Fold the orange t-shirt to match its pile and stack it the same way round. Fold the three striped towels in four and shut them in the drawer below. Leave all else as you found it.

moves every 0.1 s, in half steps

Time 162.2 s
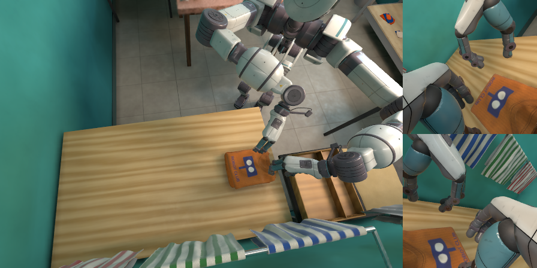C572 R579702306486597478449474418050t521523653i530593654m506594654e516646419 L596702274484597482596512476050t521477653i530407655m506407655e723668333

R465492500504468514500 L481490500479514504500
R465492500503470515500e466494538 L481490500480514502500
R465494500502470517500e470494536 L481492500478516501500
R464494502502470517500e469496537 L481492500478516501500
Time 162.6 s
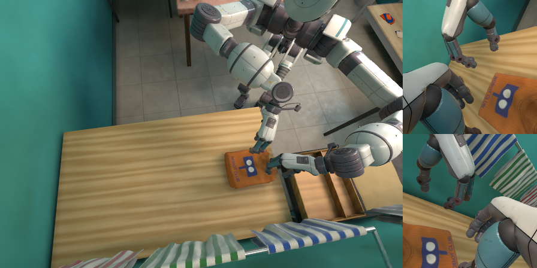C572 R571700306480595476471471409050t521523653i530593654m506594654e509645426 L592700274479593470593509465050t521477653i530407655m506407655e721668333

R461496503502470517500e468498539 L481494500478516501500
R462494501502470517500e470496538 L479494499479514499500
R464494502502470517500e470498538 L479494499480514498500
R463494504502470517500e469500540 L478494501480516495500
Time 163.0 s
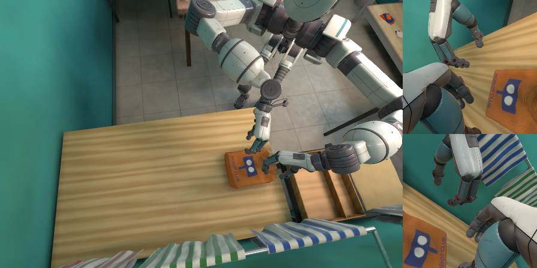C572 R564699306473592472495470405050t521523653i530593654m506594654e504645433 L588698273476588459589503454050t521477653i530407655m506407655e720667332

R463496504502468517500e472498539 L478494501480516495500
R461496503503468515500 L478494501480516495500
R463496504503470515500 L479496499480514495500
R461496503502470517500 L479496499480516495500
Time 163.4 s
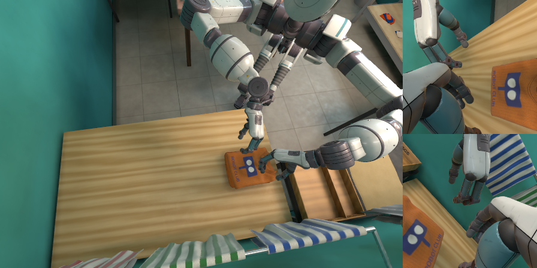C572 R556698306468589467519472406050t521523653i530593654m506594654e499644441 L583697273474583450583493445050t521477653i530407655m506407655e716666331

R463496504502470517500 L478496501480516495500
R463496504502470517500 L478496501480516495500
R463496504503470515500e486492531 L478496501480514495500e486484496
R463498504503470515500e489488531 L479496499480514495500e486484496
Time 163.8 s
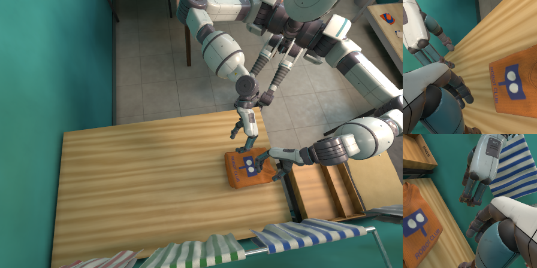C572 R548697307465585461542477412050t521523653i530593654m506594654e495644447 L579696273471576442576481438050t521477653i530407655m506407655e713665330

R464496502502468517500e491488527 L479496499480516495500
R466498503502468517500 L481500500480516495500
R464498502502470517500 L479498499480516495500
R464496502502470517500 L479498499480514495500
